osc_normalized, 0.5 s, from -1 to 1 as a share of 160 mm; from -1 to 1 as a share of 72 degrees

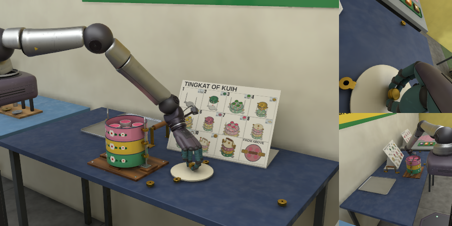R 443 -539 32, 0 0 -100, -25 -97 0, 17, tips 15 30 124, 24 62 125, 6 62 125, -10 40 62, -21 40 56. Base. Camera -689 -1319 659, 75 59 -30, 61 -79 -1

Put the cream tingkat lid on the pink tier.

[-0.007, 0.014, 0.654, 0.000, 0.000, 0.010, 0.97, 0.007, 0.038, -0.014, -0.004, -0.016, -0.005, -0.002, -0.014, -0.002, 0.001, 0.005, -0.021, -0.004, 0.001, -0.015, 0.000, 0.000, 0.000]
